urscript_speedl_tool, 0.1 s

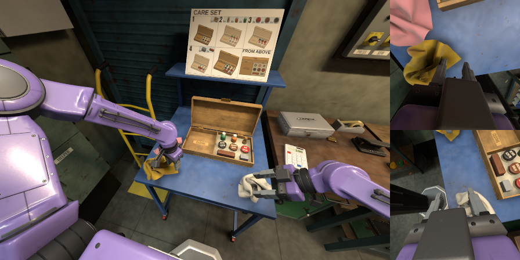R 222 459 200, -67 71 23, 33 0 94, 60. L -99 535 328, 2 100 0, 79 -2 -61, 39. Base. Camera 1411, 0 69 72, 100 0 0

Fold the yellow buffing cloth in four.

speedl(in_tool([0.000, 0.000, 0.000, 0.00, 0.00, 0.00]), a=5) # right
rq_move(92) # right
speedl(in_tool([-0.005, -0.014, 0.060, 0.02, -0.02, -0.15]), a=5) # left
rq_move(148) # left
set_base([0.000, 0.000, 0.00])
